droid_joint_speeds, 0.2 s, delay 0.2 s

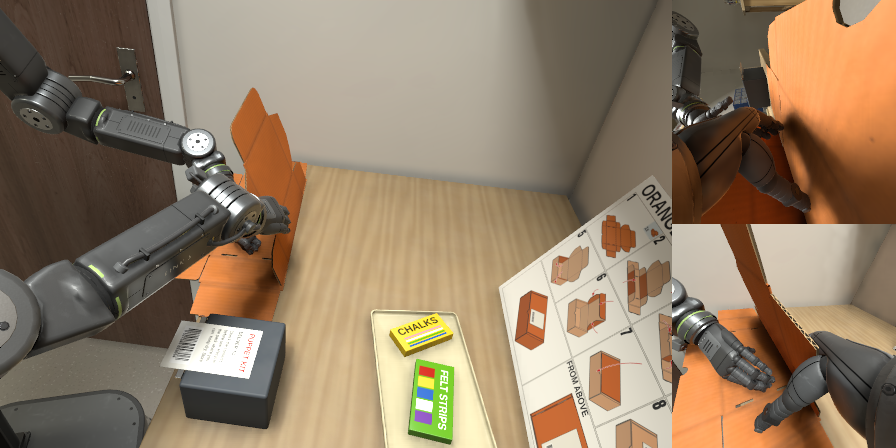R joints 40 29 -61 86 66 -41 21, 512 2 942, -24 47 -85, 87 49 2, 81, tips 12 -11 103, 18 94 102, 3 90 105, -11 90 102, -24 88 86. L joints 12 20 -26 77 86 -44 -138, 526 83 860, 75 -28 -61, 29 95 -7, 81, tips 9 12 101, 18 -88 105, 3 -90 105, -11 -90 102, -24 -88 86. Torso joints 863. Base. Camera 482 -645 1442, 21 77 -60, 97 -21 7

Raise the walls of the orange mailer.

[0.12, -0.04, -0.21, 0.04, -0.26, -0.12, -0.30, 0.00, 0.000, 0.000, 0.000, -0.004, -0.008, 0.005, 0.000, 0.000, 0.000, 0.000, 0.000, 0.000, 0.000, 0.000, 0.000, 0.01, 0.00, 0.00, -0.01, 0.00, 0.00, 0.00, 0.09, 0.000, 0.000, 0.000, 0.000, 0.000, 0.000, 0.000, 0.000, 0.000, 0.000, 0.000, 0.000, 0.000, 0.000, 0.000, 0.000, 0.000, 0.000, 0.00]
